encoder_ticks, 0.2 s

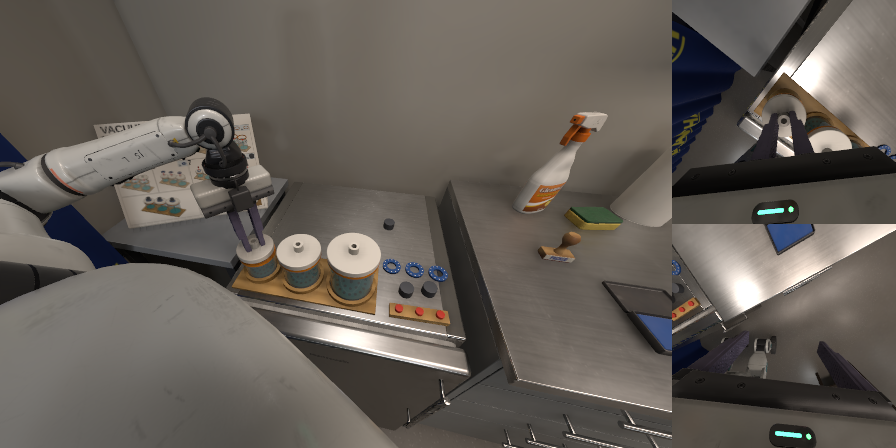R joints -22 132 35 107 -51 84 -138, 400 -300 245, 0 0 -100, -11 -99 0, 128. L joints 122 102 -110 130 -88 103 -74, 281 423 107, 0 0 -100, 97 -23 0, 21. Torso joints 353. Base. Head 40 42. Camera 134 54 479, 57 48 -67, 64 -76 0
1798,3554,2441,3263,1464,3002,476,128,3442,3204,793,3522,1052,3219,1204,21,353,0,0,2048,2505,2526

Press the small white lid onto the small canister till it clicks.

1797,3554,2441,3263,1464,3002,476,128,3430,3209,784,3525,1039,3203,1202,12,353,0,0,2048,2504,2526
